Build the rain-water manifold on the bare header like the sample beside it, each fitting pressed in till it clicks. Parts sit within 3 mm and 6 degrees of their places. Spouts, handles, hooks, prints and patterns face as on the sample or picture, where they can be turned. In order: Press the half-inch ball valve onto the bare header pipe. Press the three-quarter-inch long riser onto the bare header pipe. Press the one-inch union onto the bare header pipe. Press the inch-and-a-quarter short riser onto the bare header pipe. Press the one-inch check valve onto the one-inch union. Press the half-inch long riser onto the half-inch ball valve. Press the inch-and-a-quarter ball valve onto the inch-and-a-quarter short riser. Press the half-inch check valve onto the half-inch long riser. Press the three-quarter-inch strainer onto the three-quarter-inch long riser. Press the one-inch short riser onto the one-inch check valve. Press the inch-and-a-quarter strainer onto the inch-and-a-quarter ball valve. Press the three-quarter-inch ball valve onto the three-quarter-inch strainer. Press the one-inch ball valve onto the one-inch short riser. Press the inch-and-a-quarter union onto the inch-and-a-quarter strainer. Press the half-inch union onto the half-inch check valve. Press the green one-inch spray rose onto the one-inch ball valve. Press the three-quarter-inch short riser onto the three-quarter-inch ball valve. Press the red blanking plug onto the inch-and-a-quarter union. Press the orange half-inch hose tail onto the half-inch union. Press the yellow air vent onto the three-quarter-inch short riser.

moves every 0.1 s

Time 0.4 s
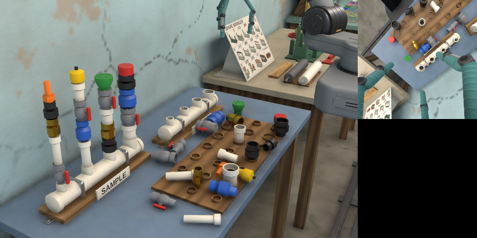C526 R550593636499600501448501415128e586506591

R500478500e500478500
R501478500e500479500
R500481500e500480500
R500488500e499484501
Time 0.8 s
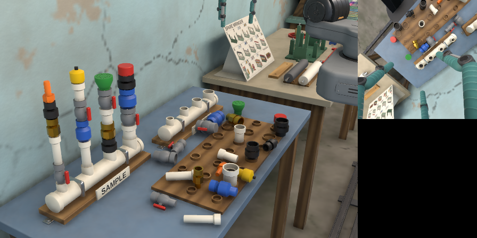C526 R550584636499600501448500415128e586497591

R500496500
hold
hold
hold
hold
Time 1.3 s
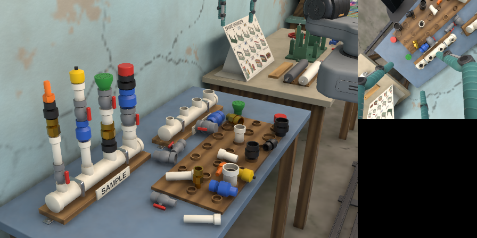C526 R550584636499600501447500415128e586495591

B500498500
B500494500
B500491500
B500493500
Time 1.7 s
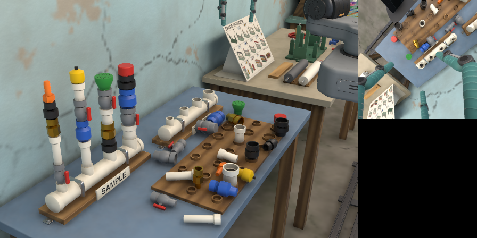C526 R551584638500600501448501415128e587495593

hold
hold
hold
hold
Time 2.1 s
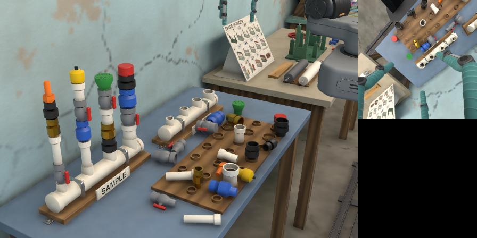C526 R551584638499600501448501415128e588495593

hold
R498502497500503500500
R495505490499506499500
R490509480499510498500
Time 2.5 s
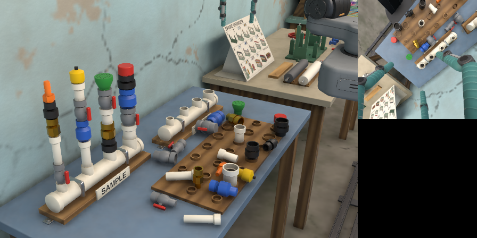C526 R550585637500600500444500417128e587495593

R486513472498514497500
R483517465498516496500
R481520460498516495460
R480522458498515495460
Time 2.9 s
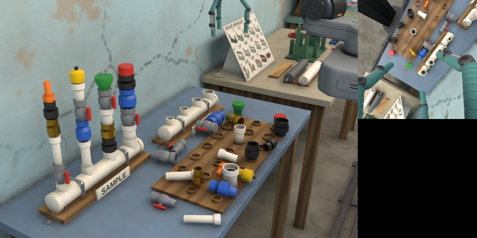C526 R543592623505600497427501432128e578496587

R480523457498513495460
R480524457499511494460
R480523458500510494460
R479524456501509495460
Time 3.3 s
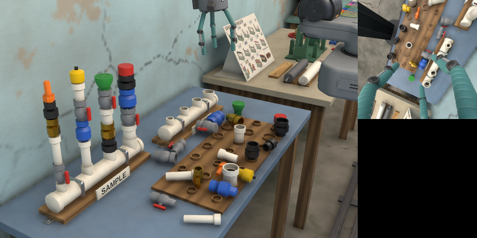C526 R533602604513599493416507446098e566500581

R479524457501508495460
R480524458502507496464
R479525458502507496500
R479525458503506497500
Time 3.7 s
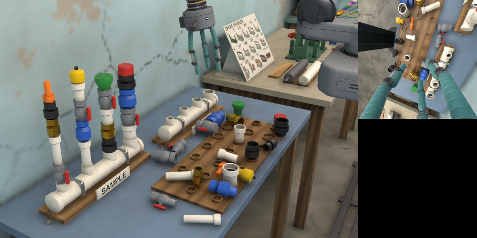C526 R523613586520598493411515457062e552506571

R479525458504506498500
R480525458504507499500
R480525459504507499500
R479526459504507500500
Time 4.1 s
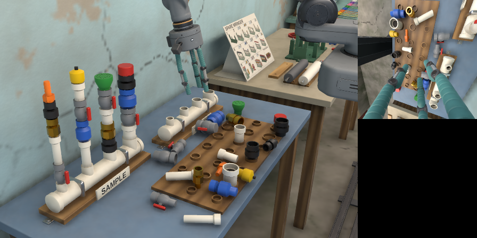C526 R514624568523597497408520467053e540514559

R479526459504507501500
R479526459504508502500
R479526459504509503500
R479526459504510504500
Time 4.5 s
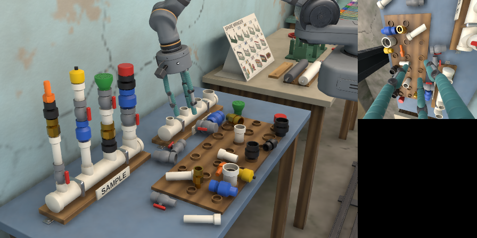C526 R504636550522598500404521480053e531524546

R479526459504510504500
R479527459504511505500
R478527459503513506500
R479527460502514507500
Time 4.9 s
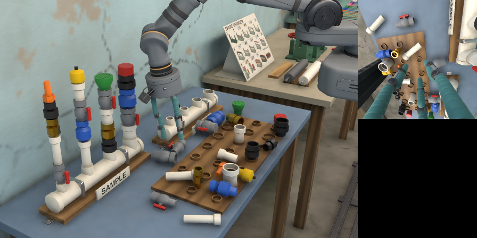C526 R494648532516599502401516498053e526536532

R479527461502515507500
R480526463501516507500
R480524465501517507500
R482523468500518507500
